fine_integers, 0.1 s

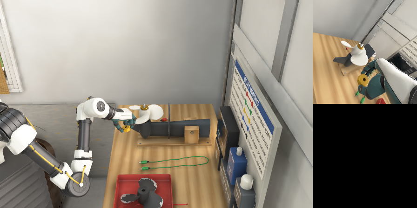R 455 -362 1004, 19 -7 -98, 90 -38 21, 30, tips 15 24 124, 24 69 125, 6 69 125, -10 43 56, -22 42 51. Base. Camera -476 -1125 1872, 71 46 -53, 54 -84 -1
45518,-36150,100448,24743,16410,1862,2999,1534,2378,12422,2431,6865,12532,618,6889,12514,-1037,4309,5571,-2188,4157,5106,0,0,0

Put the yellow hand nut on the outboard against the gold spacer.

48852,-35867,104987,21671,19974,2084,1544,1734,4678,11722,2232,5658,12222,559,5694,12112,-1057,4344,5542,-2116,4074,5182,11,1,-1
